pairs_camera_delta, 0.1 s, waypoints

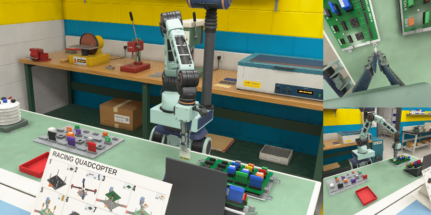R 95 155 1454, -2 94 33, -48 28 -83, 6. Base. Camera 744, 2 -95 -32

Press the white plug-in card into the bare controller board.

position x=+46 y=+17 z=-25 rotation rx=-0.3 ry=+0.0 rz=+0.1 grip=-6 | base forward=+0 left=+0 turn_left=+0.0
